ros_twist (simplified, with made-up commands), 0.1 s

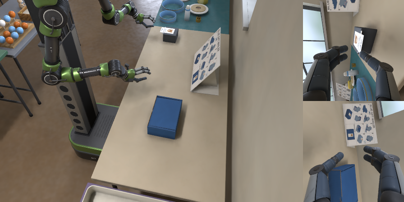R 435 -16 193, 78 54 -31, 38 -2 93, 48, tips 0 -33 146, 12 32 146, -12 32 146. L 316 680 125, 97 -4 -24, -24 0 -97, 27, tips 0 23 145, 12 -21 146, -12 -22 146. Base. Camera 736 -1104 1243, -16 64 -75, 97 23 -1

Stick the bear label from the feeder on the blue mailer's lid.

right_twist: {linear: {x: 0.000, y: -0.004, z: 0.000}, angular: {x: 0.00, y: 0.00, z: 0.00}}
right_gripper: {position: 0.049}
right_thumb: {thumb_x: 0.000, thumb_y: 0.000, thumb_z: 0.000}
right_index: {index_x: 0.000, index_y: 0.000, index_z: 0.000}
right_middle: {middle_x: 0.000, middle_y: 0.000, middle_z: 0.000}
left_twist: {linear: {x: 0.003, y: -0.005, z: 0.000}, angular: {x: 0.00, y: 0.00, z: 0.00}}
left_gripper: {position: 0.028}
left_thumb: {thumb_x: 0.000, thumb_y: 0.000, thumb_z: 0.000}
left_index: {index_x: 0.000, index_y: 0.000, index_z: 0.000}
left_middle: {middle_x: 0.000, middle_y: 0.000, middle_z: 0.000}
cmd_vel: {linear: {x: 0.000, y: 0.000}, angular: {z: 0.00}}
